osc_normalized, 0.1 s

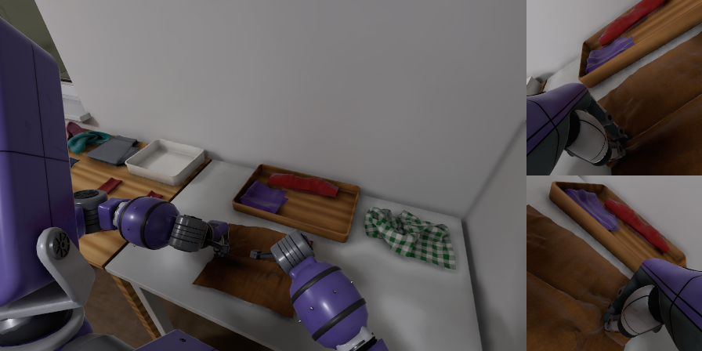R 521 -167 809, 0 0 -100, 98 18 0, 0, tips 15 42 125, 20 49 125, 7 47 125, -10 43 56. L 483 31 810, 0 0 -100, -98 -18 0, 0, tips 16 -39 125, 26 -48 125, 3 -45 124, -10 -44 55. Base. Camera 88 -302 1468, 71 34 -61, 41 -91 -3

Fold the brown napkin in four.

[0.000, -0.001, 0.028, 0.000, 0.000, 0.000, 1.00, 0.000, 0.000, 0.000, 0.000, 0.000, 0.000, 0.000, 0.000, 0.000, 0.000, 0.000, 0.000, 0.000, 0.000, 0.027, 0.000, 0.000, 0.000, 1.00, 0.000, 0.000, 0.000, 0.000, 0.000, 0.000, 0.000, 0.000, 0.000, 0.000, 0.000, 0.000, 0.000, 0.000, 0.000]
